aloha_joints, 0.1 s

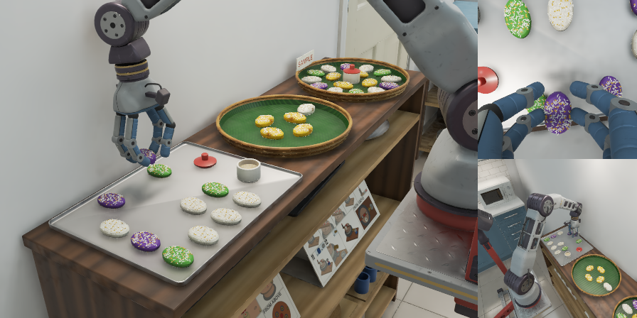R joints -23 37 89 4 60 -61, 812 244 76, -12 2 -99, 15 99 0, 29, tips 18 -22 147, 18 23 146, -18 23 147, -18 -23 147. Torso joints 418. Camera 139 914 544, 50 -73 -46, -83 -56 -3
[-0.400, 0.639, 1.560, 0.076, 1.049, -1.063, 0.23, 0.018, -0.022, 0.147, 0.018, 0.023, 0.146, -0.018, 0.023, 0.147, -0.018, -0.023, 0.147, 0.418]

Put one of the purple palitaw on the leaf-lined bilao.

[-0.316, 0.584, 1.649, 0.081, 1.013, -1.039, 0.23, 0.018, -0.022, 0.147, 0.018, 0.023, 0.147, -0.018, 0.021, 0.146, -0.018, -0.021, 0.146, 0.418]
